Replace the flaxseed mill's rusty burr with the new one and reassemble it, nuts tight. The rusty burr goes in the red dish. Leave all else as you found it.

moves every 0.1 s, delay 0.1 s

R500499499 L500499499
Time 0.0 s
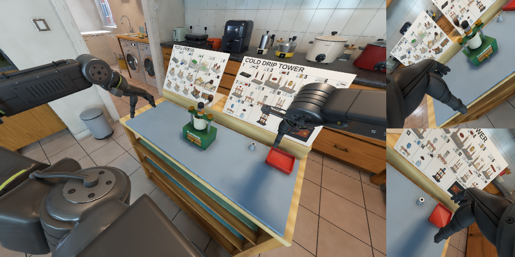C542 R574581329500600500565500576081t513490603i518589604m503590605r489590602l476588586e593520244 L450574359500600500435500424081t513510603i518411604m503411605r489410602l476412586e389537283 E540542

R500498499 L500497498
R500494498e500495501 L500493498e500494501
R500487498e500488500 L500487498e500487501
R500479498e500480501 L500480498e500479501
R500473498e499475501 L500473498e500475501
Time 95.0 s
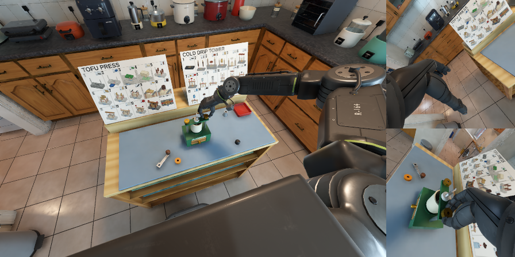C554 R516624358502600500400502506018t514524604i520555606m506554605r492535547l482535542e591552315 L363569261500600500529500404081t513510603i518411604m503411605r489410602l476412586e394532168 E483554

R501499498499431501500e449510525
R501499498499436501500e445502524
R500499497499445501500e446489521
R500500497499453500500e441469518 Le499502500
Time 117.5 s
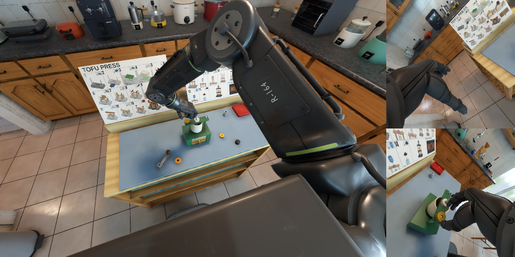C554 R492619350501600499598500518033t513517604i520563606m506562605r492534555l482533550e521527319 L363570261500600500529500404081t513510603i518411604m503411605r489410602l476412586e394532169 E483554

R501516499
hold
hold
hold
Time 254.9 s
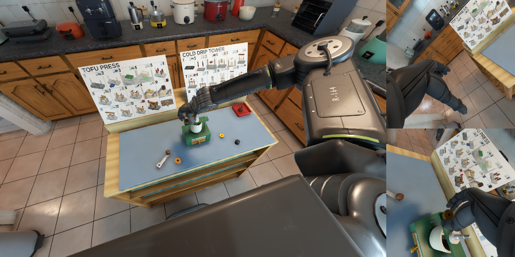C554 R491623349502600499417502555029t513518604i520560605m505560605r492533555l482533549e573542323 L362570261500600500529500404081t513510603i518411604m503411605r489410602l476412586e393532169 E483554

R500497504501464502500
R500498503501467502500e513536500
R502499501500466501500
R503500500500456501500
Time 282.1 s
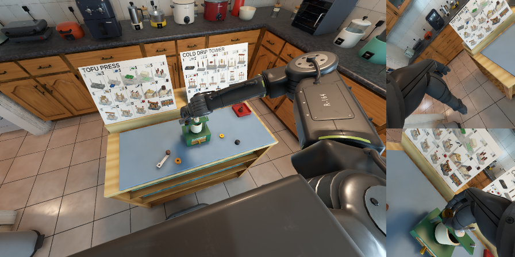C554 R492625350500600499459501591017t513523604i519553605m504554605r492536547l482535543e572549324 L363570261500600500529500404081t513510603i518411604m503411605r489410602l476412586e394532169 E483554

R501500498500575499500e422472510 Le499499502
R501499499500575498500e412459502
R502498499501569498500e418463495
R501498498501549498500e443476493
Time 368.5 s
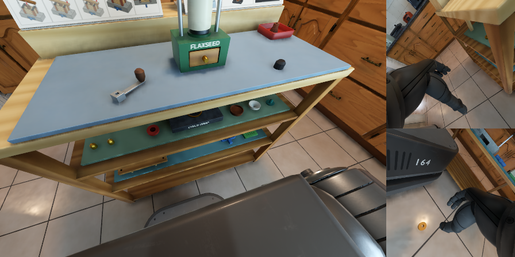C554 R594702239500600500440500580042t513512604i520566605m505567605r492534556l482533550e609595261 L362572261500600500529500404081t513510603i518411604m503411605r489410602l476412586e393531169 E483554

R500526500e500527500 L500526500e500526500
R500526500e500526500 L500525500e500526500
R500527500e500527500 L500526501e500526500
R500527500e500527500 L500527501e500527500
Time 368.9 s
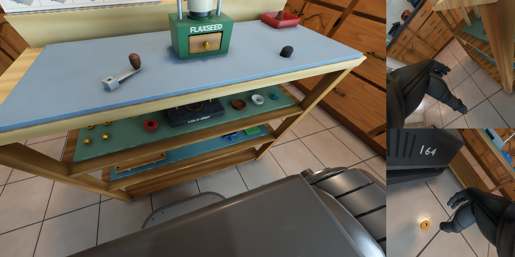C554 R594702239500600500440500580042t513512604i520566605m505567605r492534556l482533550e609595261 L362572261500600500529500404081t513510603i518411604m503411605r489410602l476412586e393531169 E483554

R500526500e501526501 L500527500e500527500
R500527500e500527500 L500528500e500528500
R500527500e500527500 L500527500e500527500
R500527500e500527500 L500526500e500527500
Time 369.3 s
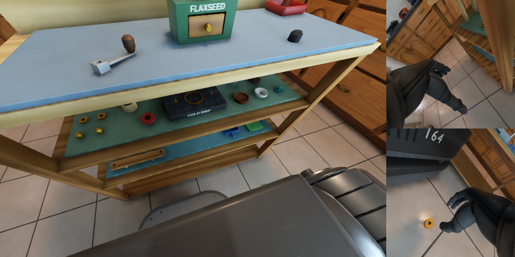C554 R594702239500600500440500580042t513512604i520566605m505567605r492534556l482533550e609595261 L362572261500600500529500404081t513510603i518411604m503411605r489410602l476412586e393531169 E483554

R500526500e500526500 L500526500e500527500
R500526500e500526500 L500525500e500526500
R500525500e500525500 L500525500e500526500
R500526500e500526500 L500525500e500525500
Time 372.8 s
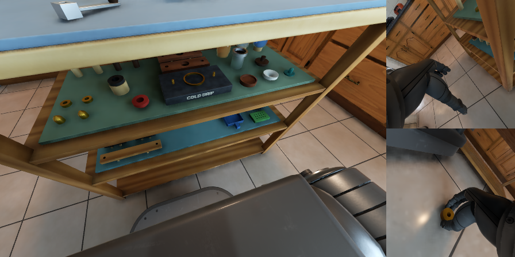C554 R595711239500600500440500580029t512516605i521556607m505559606r492534556l482533550e604603257 L362570261500600500529500404081t513510603i518411604m503411605r489410602l476412586e393532169 E483554

R500498499t501516497i498491497m500492498r500500497l500500498
R500494499t502522495i498490496m500490497
R500487500t502517496i498491497m500494498l501500498
R500483500t502514497i499492497m500496498r500500498l501500498
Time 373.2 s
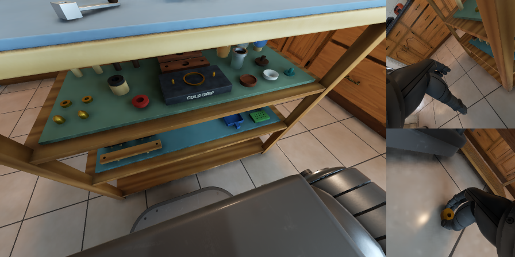C554 R595710239500600500440500580025t512518605i520554606m505557605r492534553l482533548e605603257 L362570261500600500529500404081t513510603i518411604m503411605r489410602l476412586e393532169 E483554

R500481500r500500498
R500481501m500495498r500500498l500500498
R500486501t502513497r500500498l500500498
Rr500500498
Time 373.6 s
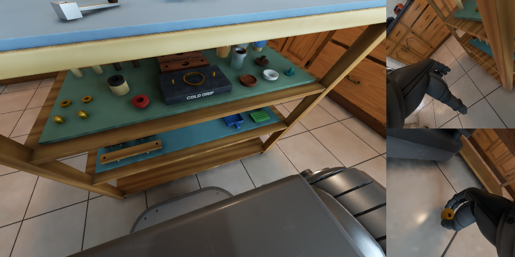C554 R595704239500600500440500580025t512518605i521554606m505557605r492534551l483533546e608598260 L362570261500600500529500404081t513510603i518411604m503411605r489410602l476412586e393532169 E483554

Rr500500498l500500498
Rr500500498l500501498
Rr500501498
hold
R500499500 L500499500
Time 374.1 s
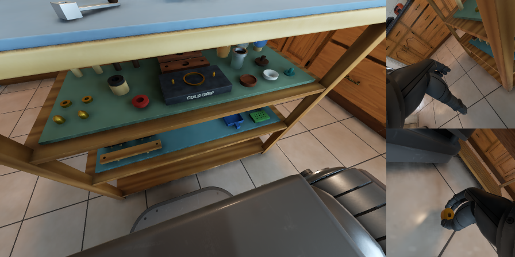C554 R595702239500600500440500580025t512518605i521554606m506557605r492534548l482534543e610596260 L362570261500600500529500404081t513510603i518411604m503411605r489410602l476412586e393532169 E483554

R500497500 L500497500
R500493500r499501499l500501500e498495502 L500493500e500493500
R500489500e498491502 L500489500e500488500
R500485500e498486501 L500485500e500483500
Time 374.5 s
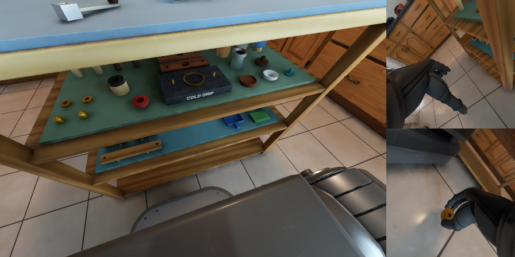C554 R595702239500600500440500580025t512518605i521554606m506557605r492535547l482534543e610596261 L362569261500600500529500404081t513510603i518411604m503411605r489410602l476412586e393533169 E483554

R500482500e499482500 L500482500e500480500
R500477500e500477500 L500477500e500477500
R500473500e500473500 L500473500e500474500
R500470500e501470501 L500469500e500472500
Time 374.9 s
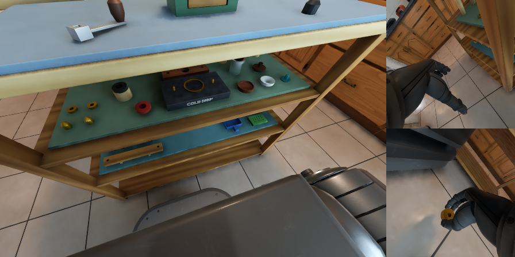C554 R595702239500600500440500580025t512518605i521554606m506557605r491536547l482535543e609597261 L362570261500600500529500404081t513510603i518411604m503411605r489410602l476412586e393533169 E483554

R500466500e503468501 L500466500e500472500
R500467500e503468501 L500467500e500472500
R500470500e501471500 L500470500e500472500
R500472500e500472500 L500472500e500472500
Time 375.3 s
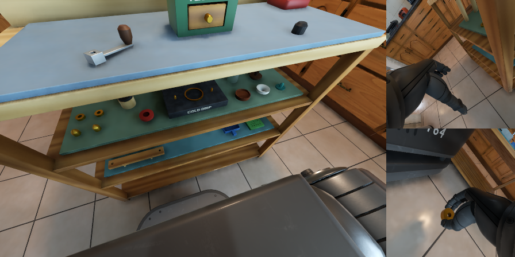C554 R595700239500600500440500580025t512518605i521554606m506557605r491536547l482535543e610596262 L362568261500600500529500404081t513510603i518411604m503411605r489410602l476412586e393534169 E483554

R500473500e500473500 L500472500e500472500
R500474500e500474500 L500474500e500473500
R500474500e500474500 L500474500e500474500
R500474500e499475500 L500475500e500474500
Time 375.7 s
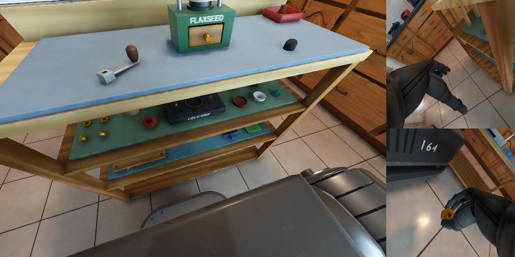C554 R595700239500600500440500580025t512518605i521554606m506557605r491536547l482535543e610596262 L362568261500600500529500404081t513510603i518411604m503411605r489410602l476412586e393533169 E483554

R500473500e500473500 L500473501e500473500
R500474500e500474500 L500473501e500473500
R500474500e500474500 L500474501e500474500
R500474500e500475500 L500475500e500474500
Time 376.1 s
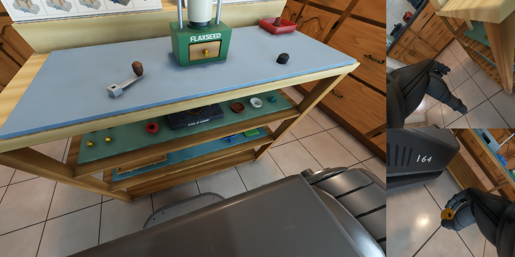C554 R595700239500600500440500580025t512518605i521554606m506557605r491536547l482535543e610596262 L362568261500600500529500404081t513510603i518411604m503411605r489410602l476412586e393533170 E483554

R500474500t503514497i498493498m499495499r500501500e500474500 L500475500e500475499
R500475500e499475499 L501474500e500474500
R500473500e500473499 L501472500e500473500
R500473500e500473500 L500472500e500472500
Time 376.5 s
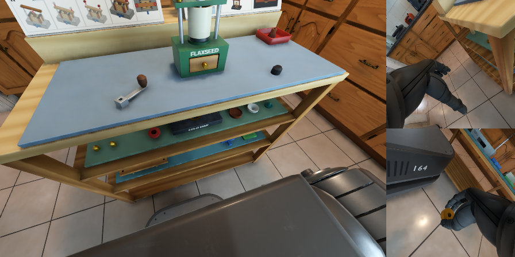C554 R595701239500600500440500580025t514518605i520555606m505557605r491536547l482535543e610596262 L362568261500600500529500404081t513510603i518411604m503411605r489410602l476412586e393533170 E483554

R500473500e500473500 L500473500e500473500
R500472500e500473500 L500472500e500473500
R500472500e500473500 L500473500e500473500
R500473500t500514496i499492498e500473500 L500473500e500473500
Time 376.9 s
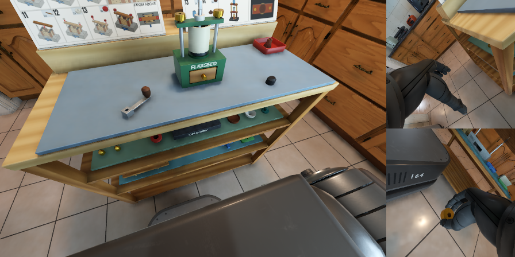C554 R595700239500600500440500580025t514518605i520555606m505557605r491536547l482535543e610596262 L362568261500600500529500404081t513510603i518411604m503411605r489410602l476412586e393533169 E483554

R500473500e500473500 L500473500e500473500
R500473500e500473500 L500473500e500473500
R500472500e500472500 L500472500e500473500
R500472500e500472500 L500472500e500472500
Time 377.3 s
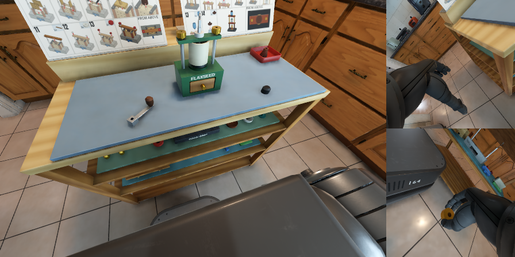C554 R595700239500600500440500580024t513519604i520555606m505557605r491536547l482535543e610596262 L362568261500600500529500404081t513510603i518411604m503411605r489410602l476412586e393533169 E483554

R500472500e500472500 L500471501e500472500
R500473500e500473499 L500473501e500472500
R500472500t500513497e500473500 L500472501e500473500
R500473500e500473500 L500473500e500473500
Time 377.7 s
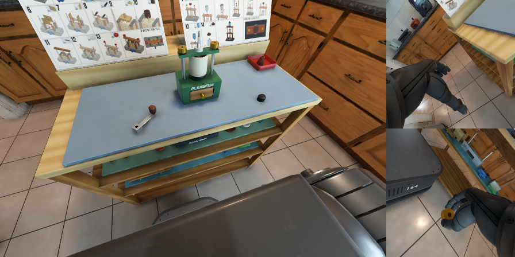C554 R595700239500600500440500580024t513519604i520555606m505557605r491536547l482535543e610596262 L362568261500600500529500404081t513510603i518411604m503411605r489410602l476412586e393533170 E483554

R500473500e500474500 L500473500e500473500
R500474500e500474500 L500474500e500473500
R500474500e500474500 L500474500e500474500
R500474500e500474500 L500474500e500474500
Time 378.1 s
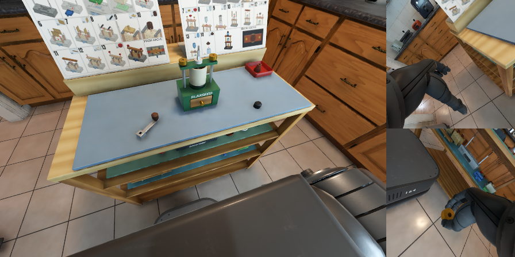C554 R595700239500600500440500580024t512519604i520555606m505557605r491536547l482535543e610596262 L362568261500600500529500404081t513510603i518411604m503411605r489410602l476412586e393533170 E483554

R500474500e500474500 L500474500e500474500
R500474500e500474500 L500474500e500474500
R500474500e500474500 L501474500e500474500
R500475500e499475499 L501475500e500474500
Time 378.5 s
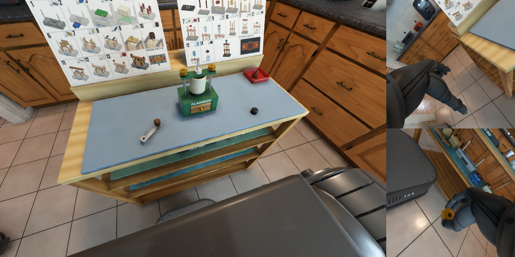C554 R595700239500600500440500580024t512519604i520555606m505557605r491536547l482535543e610596262 L362568261500600500529500404081t513510603i518411604m503411605r489410602l476412586e393533170 E483554

R500478500m501494498e497477498 L500477500e500473500
R500481500e496480498 L500481500e500475500
R500485500e497484499 L500485500e500480500
R500489500e499489500 L501490501e500488500
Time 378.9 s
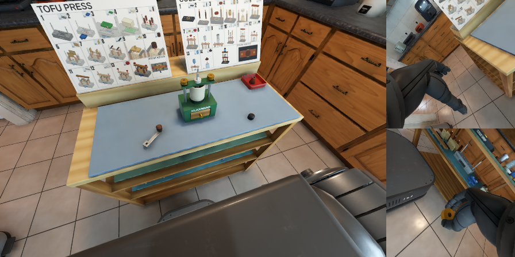C554 R595702239500600500440500580024t512519604i520555606m506557605r491536547l482535543e609597261 L362570261500600500529500404081t513510603i518411604m503411605r489410602l476412586e393533169 E483554

L500494501e500494500
hold
L500498500
hold
hold
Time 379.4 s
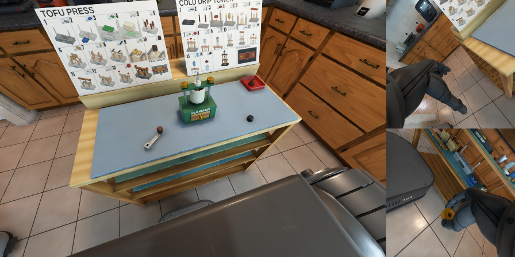C554 R595702239500600500440500580024t512519604i520555606m506557605r491536547l482535543e609597261 L362570261500600500529500404081t513510603i518411604m503411605r489410602l476412586e393532169 E483554

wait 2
R500497500 L500498500
R500493500e500493500 L500494500e500494500
R500488500e500487500 L500488500e500488500
R500481501t502513497m499493497e499481499 L500481501e500480500
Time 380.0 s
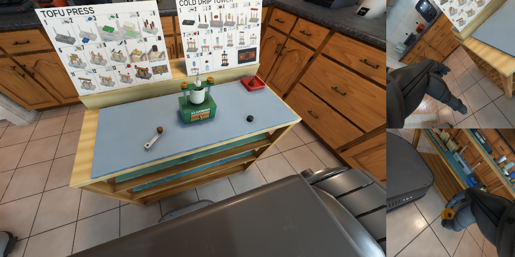C554 R594702239500600500440500580024t512519604i520555606m506557605r491536547l482535543e609597261 L362570261500600500529500404081t513510603i518411604m503411605r489410602l476412586e393533169 E483554

R500476500e500475500 L500475501e500475500
R500469500e502470501 L500469501e500473501
R500467500e503468501 L500467500e500473500
R500467500e503468501 L500468500e500473500
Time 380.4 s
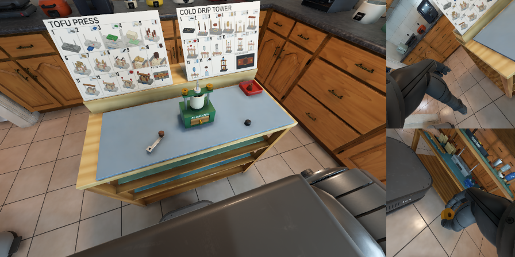C554 R594701239500600500440500580024t513519604i520554606m505557605r491536547l482535543e609597261 L362569261500600500529500404081t513510603i518411604m503411605r489410602l476412586e393533169 E483554

R501470500e501471501 L500470500e500473500
R500472500e500473500 L500472500e500473500
R500473501e500473500 L500472500e500472500
R500474500e499473500 L500473500e500472500
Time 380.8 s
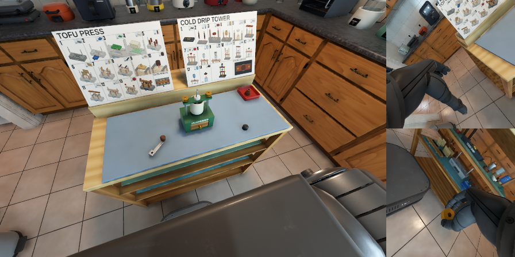C554 R595700239500600500440500580024t513519604i520554606m505557605r491536547l482535543e610596262 L362568261500600500529500404081t513510603i518411604m503411605r489410602l476412586e393534170 E483554

R500473500e500473500 L500473500e500472500
R500472500e500473500 L500473500e500473500
R500472500e501472500 L500472500e500473500
R500473500e500473500 L500473501e500473500
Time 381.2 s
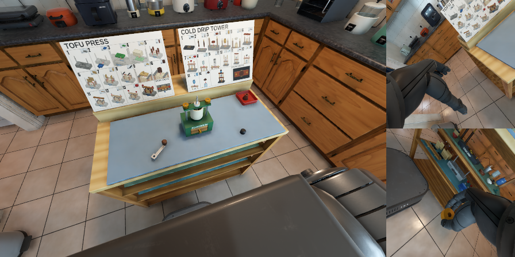C554 R595700239500600500440500580024t513519604i520554606m505557605r491536547l482535543e610596262 L362568261500600500529500404081t513510603i518411604m503411605r489410602l476412586e393533170 E483554

R500474500e500474500 L501474501e500473500
R500474500e500474500 L501474501e500474500
R500474500e500474500 L500474500e500474500
R500474500e500474500 L500473500e500474500
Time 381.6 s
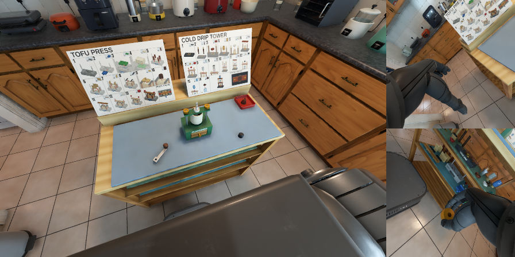C554 R595700239500600500440500580024t513519604i520554606m505557605r491536547l482535543e610596262 L362568261500600500529500404081t513510603i518411604m503411605r489410602l476412586e393533170 E483554

R500474500e500474500 L500474500e500474500
R500474501e500474500 L500474500e500474500
R500474501e500474500 L500474500e500474500
R500476500e499476499 L500476500e500474500
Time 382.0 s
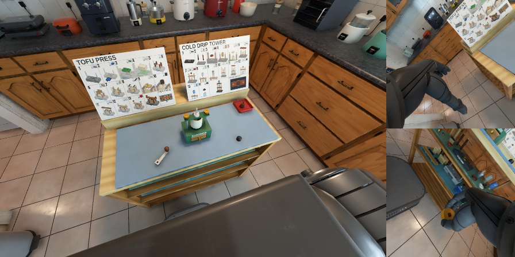C554 R595700239500600500440500580024t513519604i520554606m505557605r491536547l482535543e610596262 L362568261500600500529500404081t513510603i518411604m503411605r489410602l476412586e393533170 E483554

R500480500e496479498 L500480500e500475500
R500486500e496485498 L500486500e500480500
Rt500513497m500494498
hold
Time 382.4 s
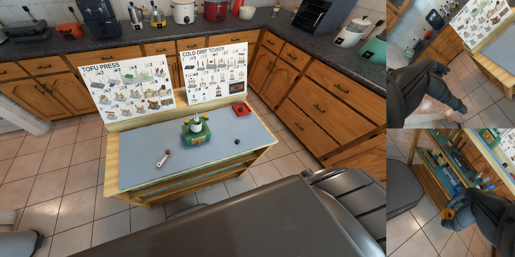C554 R595702239500600500440500580024t513519604i520554606m505557605r491536547l482535543e609597261 L362570261500600500529500404081t513510603i518411604m503411605r489410602l476412586e393533169 E483554

hold
R500497502
R500488512500498500500
R500476525500496500500
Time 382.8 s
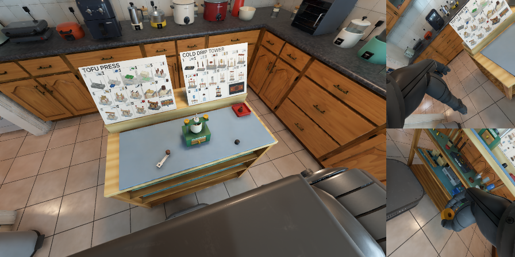C554 R594702239500600500440500580024t512519604i520554606m505557605r491536547l482535543e609597261 L362570261500600500529500404081t513510603i518411604m503411605r489410602l476412586e393532169 E483554

R500461540500494500500
R499449550500493500500t501515497m500493497
R498441555500492501500t501517496i498491497m500492497
R496437556500491501500t501518495i498490497
